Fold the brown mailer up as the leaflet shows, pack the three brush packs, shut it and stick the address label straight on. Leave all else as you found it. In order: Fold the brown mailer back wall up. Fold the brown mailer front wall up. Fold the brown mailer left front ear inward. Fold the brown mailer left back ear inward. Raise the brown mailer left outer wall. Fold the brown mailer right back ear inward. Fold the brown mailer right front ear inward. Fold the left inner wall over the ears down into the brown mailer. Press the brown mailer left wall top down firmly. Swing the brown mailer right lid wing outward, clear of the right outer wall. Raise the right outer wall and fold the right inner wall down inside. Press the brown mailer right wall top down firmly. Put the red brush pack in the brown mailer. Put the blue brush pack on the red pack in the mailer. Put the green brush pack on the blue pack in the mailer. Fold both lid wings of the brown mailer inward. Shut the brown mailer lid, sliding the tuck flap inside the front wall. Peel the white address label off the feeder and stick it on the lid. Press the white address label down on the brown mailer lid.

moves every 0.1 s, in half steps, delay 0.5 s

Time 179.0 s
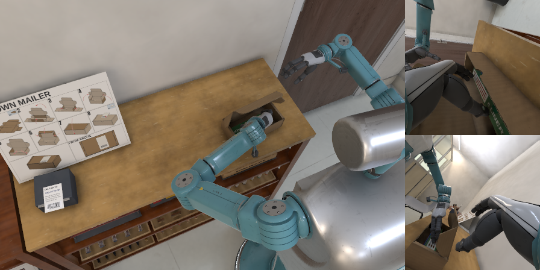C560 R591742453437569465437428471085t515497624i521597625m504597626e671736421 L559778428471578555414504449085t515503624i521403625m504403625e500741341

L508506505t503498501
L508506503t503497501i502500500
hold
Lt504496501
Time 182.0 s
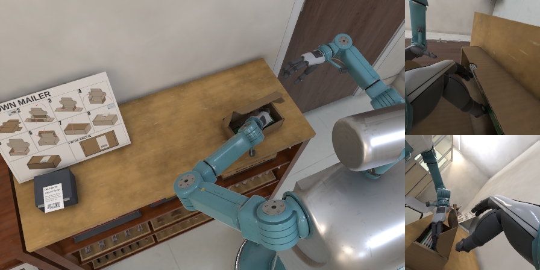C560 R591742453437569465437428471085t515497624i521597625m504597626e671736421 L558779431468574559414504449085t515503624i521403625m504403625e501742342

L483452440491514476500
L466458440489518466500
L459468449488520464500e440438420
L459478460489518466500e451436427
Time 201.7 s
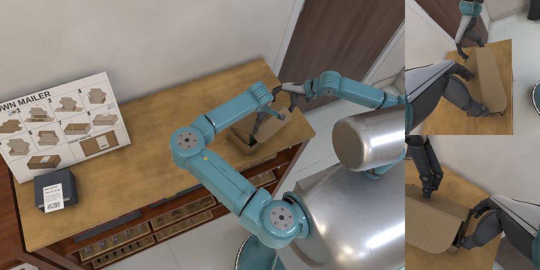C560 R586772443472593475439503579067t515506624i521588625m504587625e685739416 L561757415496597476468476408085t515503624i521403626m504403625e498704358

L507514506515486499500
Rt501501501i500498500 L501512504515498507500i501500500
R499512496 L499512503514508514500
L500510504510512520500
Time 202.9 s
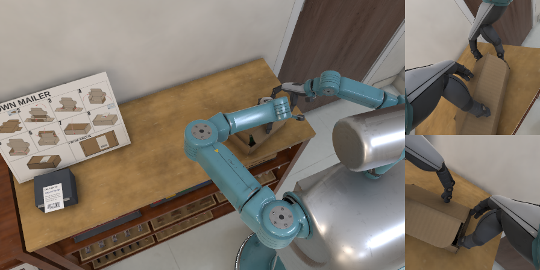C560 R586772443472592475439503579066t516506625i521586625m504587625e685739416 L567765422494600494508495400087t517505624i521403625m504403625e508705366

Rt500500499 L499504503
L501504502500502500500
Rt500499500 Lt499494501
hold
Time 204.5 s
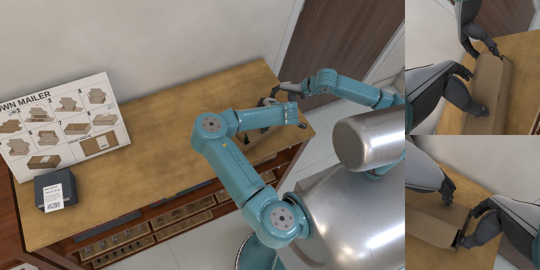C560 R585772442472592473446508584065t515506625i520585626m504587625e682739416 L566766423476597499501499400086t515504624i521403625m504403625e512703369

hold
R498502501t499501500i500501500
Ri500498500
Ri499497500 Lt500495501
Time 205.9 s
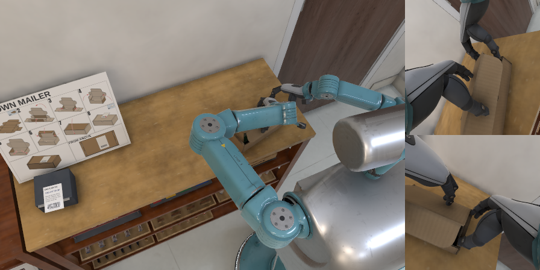C560 R585772442469592478446502584065t515507624i521586626m504587625e683740415 L566765423480598501497501400084t515502625i521403626m504403625e509704367

Ri500502500 L501504508503512501500
L501504508501512502500t498493501i501499500
L500502506500510500500t498492501
L500502506t497491501i501499500
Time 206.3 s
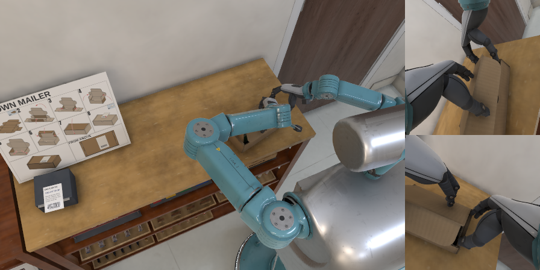C560 R585772442469592478446502584065t515507624i521586626m504587625e684740415 L567765424484598506488504401085t516504625i521405626m504403625e506705365

hold
Ri501502500 Lt497490501
Rt499500501 Li500499500
Lt497490501
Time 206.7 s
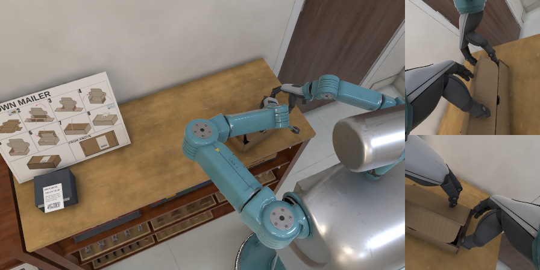C560 R585772442469592478446502584065t515507624i521587626m504587625e684740415 L567765425483598509480506402087t516506624i521404625m504403625e505704364

hold
Rt498500500i501502499
hold
L500502504499504498500i501501501
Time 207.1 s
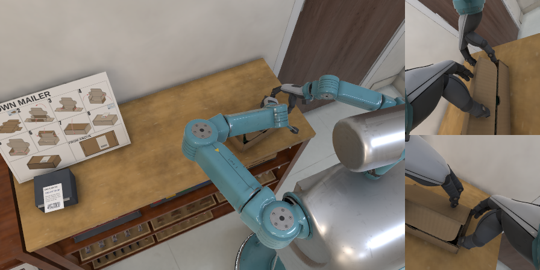C560 R585772442469592478446502584065t516507624i521587626m504587625e684740415 L567765425483598509479506402087t516505624i521404625m504403625e505704364

Rt497499500 L500502506501506497500
L500504504501508497500
Ri500500501 L501506502501508497500
L504508499502510499500t498491502
Ri500500501 L505510496502512499500i502501500
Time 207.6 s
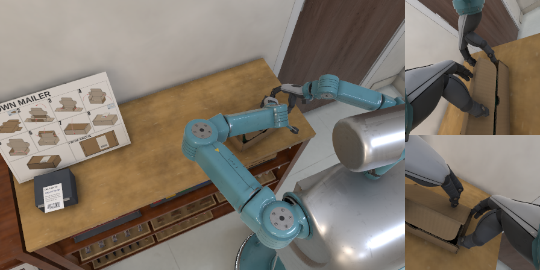C560 R585772442469592477446503584066t516507624i521588625m504587625e683740415 L567765425483598509479506402085t515503624i521403625m504403625e505704364

Rt497499500 L505510496502514499500
L504510494501514502500i503503500
Ri501500500 L505512492499512503500t497493501
Rt496499500 L506512493498512501500t496494500i504505501e497496499
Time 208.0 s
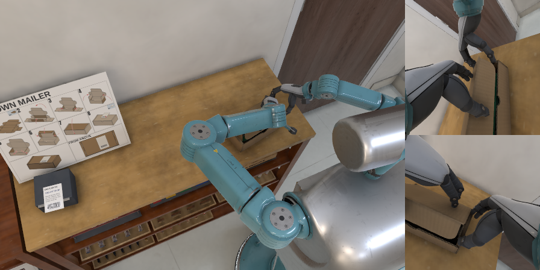C560 R585772442469592477446503584066t516507624i521588625m504587625e683740415 L567766425484598511475507404085t515503624i520403626m504403625e504705363

Li504507502
L503506497t494495500i505508502
Lt494496500i505509502
Rt496500500 Lt493497499
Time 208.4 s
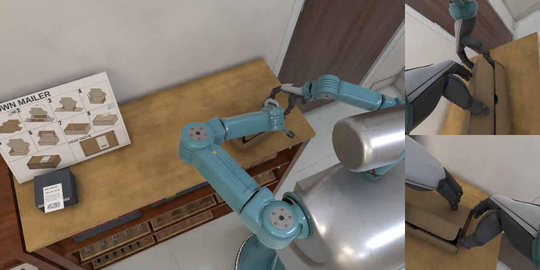C560 R585772442469592478446502584066t516506624i521587626m504587625e684740415 L568766424484598514468509406085t517501625i519400625m504403625e503706362

L504506499i505510502
L503506497496504500500t492497499i506511502
L503506492492502495500t492497500i506511502
L502504489490498491500i505511502
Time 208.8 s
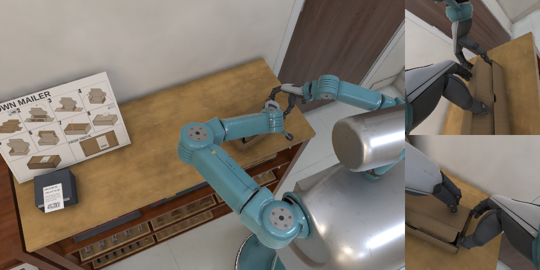C560 R585772442469592478447502585066t516506624i521587625m504587625e684740415 L568767423484598516465509407085t518501625i519399624m504403625e502705362

Rt495500500 L501504487490498491500t494498500i503511502
L502506484491500493500t496499500
L502508482492500497500t499500500
L502508482t503502500
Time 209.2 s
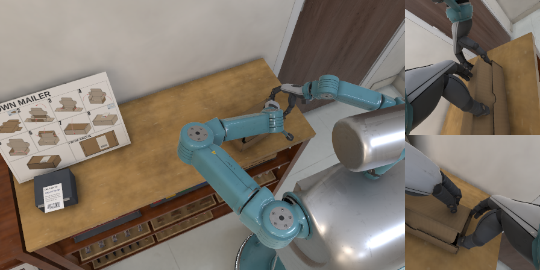C560 R585772442469592478447502585066t516506624i521587625m504587625e683740415 L568767423485598515466509407085t516502624i521401625m504403625e502705362

R500520496 L502508482494502500500t505503500i501504500
L502508484t505503500i500503500
Ri499500500 Li500501500
L500506496i499500500
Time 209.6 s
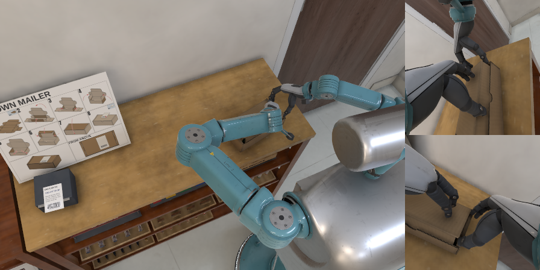C560 R585772442469592478446502584066t515506625i522587625m504587625e683740415 L569767420491599510468507405079t509500624i525408626m504403625e501706360

Rt496500499 Li499500500
Li499499500
L499506498496500500500i498499500
Ri500499500 L495510493489502498500i498498500
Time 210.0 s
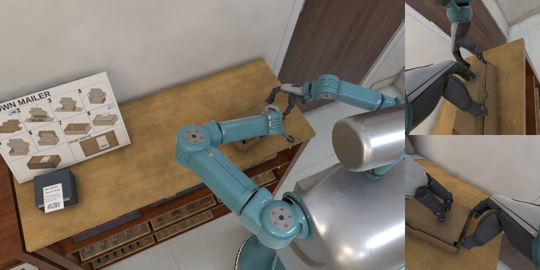C560 R584772442469592477446503584066t515506625i522588625m504587625e683740415 L569768417491599509468505406082t514502624i525408626m504403625e500706360

L492514490486502497500i497499500
Rt496500501 L490516491486502497500i498500500
L493516492487500499500
Rt497501501 L494516496489500500500i499502500
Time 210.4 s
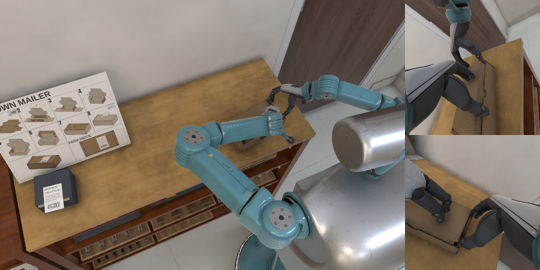C560 R584772441469592478446502584066t515506624i521588625m504587625e683740415 L569768417491599508467504406083t515503624i523406626m504403625e500706360

L497514497493500503500
L497508499494500502500i500501500
Ri499499500
Li501500500
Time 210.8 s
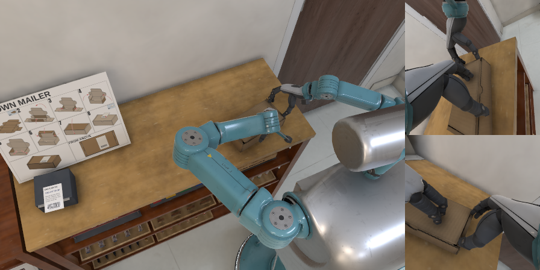C560 R584772442469592478446502584066t515506624i521588625m504587625e683740415 L568771414493600500466497406085t515503624i521402625m504403625e499706359

L499506498m500503501
R501512497t499503500i500496500m500496500 L497498499t500496500i501503500m500505501
R502488499504496499500t500504500i500495500m500495500 L492474495t500491500i500509500m500511501e497474497
R503464503507488502500m500495500 L480454486t500488500i500512500m500512500
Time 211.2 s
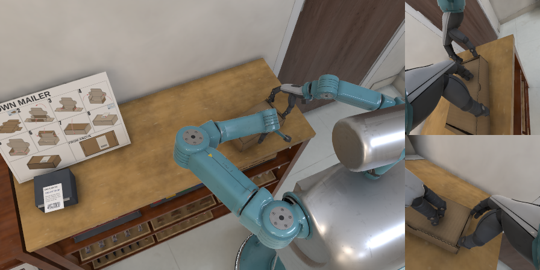C560 R584772442469592477446503584066t515506625i521587625m504587625e683740416 L568772414492600496466494406085t515503624i520404625m504401625e500706359

R508456510513470506500t501503500i500495500m500495500 L451464467t500489500i500512500m500512500
R514468514517454504500t501504500i500495500m500495500 L425486449500500500500t500489500i500511500m500512500
R513480518519444505500i500495500m500495500 L409500441t500490500i500512500m500512500
R514482520521440505500t500504500i500495500m500495500 L403504436t500490500i500512500m500512500e437494391
R518484519521440505500t500504500i500495500m500494500 L403504436500498500500t500491500i500511500m500512500e444490382
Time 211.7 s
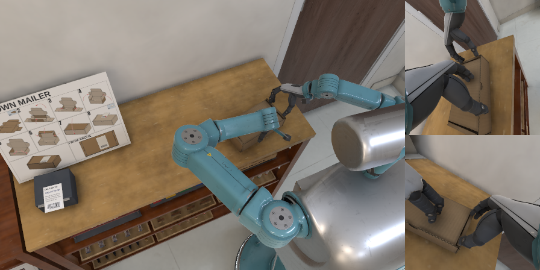C560 R585769442470593478442501582059t515509625i521583625m504583626e684739416 L565767412492600495466493406069t515495625i521412625m504411626e498701357

R518484519522438507500t500504500i500495500m500495500 L403504436t500491500i500506500m500506500
R516484520522438507500t500504500i500495500m500494500 L403506436502500499500t500497500i500504500m500505500
R515484518521438505500t500504500i500495500m500494500 L402506435502498499500t500496500
R515484518521438505500t500505500i500495500m500494500 L402504435504496500500t500498499i500503499m500502499
